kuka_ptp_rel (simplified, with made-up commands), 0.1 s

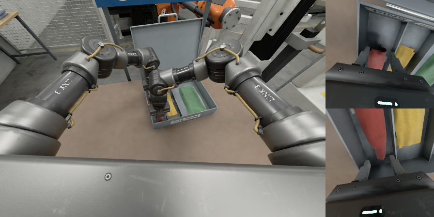R joints 88 -8 -115 89 -65 -2 -10, 438 33 884, 0 0 -100, 30 -95 0, 56. L joints 88 -1 -124 55 -60 17 -11, 620 92 884, 0 0 -100, 31 -95 0, 56. Torso joints 813. Base. Head 2 58. Camera 119 2 1494, 53 2 -85, 4 -100 0

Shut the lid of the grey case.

R: PTP_REL {A1 2.22, A2 0.41, A3 1.08, A4 2.00, A5 -0.64, A6 1.35, A7 1.41}
L: PTP_REL {A1 1.93, A2 0.57, A3 0.86, A4 1.72, A5 -1.28, A6 0.48, A7 0.48}
SET_torso({t1 -3.7})
